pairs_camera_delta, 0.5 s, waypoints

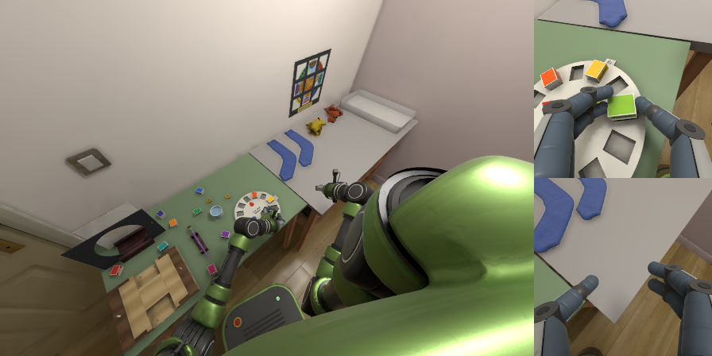R 290 38 818, 21 -10 97, 98 -4 -22, 60, tips 0 -39 145, 12 38 147, -12 38 147. L 36 169 858, 22 -21 95, 87 49 -9, 27, tips 0 22 145, 12 -20 146, -12 -24 147. Base. Camera 1610, 0 -61 -79

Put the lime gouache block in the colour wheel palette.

R: position x=+0 y=+0 z=+0 grip=-1 thumb thumb_x=+0 thumb_y=+0 thumb_z=+0 index index_x=+0 index_y=+0 index_z=+0 middle middle_x=+0 middle_y=+0 middle_z=+0 | L: position x=+0 y=+9 z=+10 grip=-15 thumb thumb_x=+0 thumb_y=-2 thumb_z=+0 index index_x=+0 index_y=+0 index_z=+1 middle middle_x=+0 middle_y=+5 middle_z=-1 | base forward=+0 left=+0 turn_left=+0.0
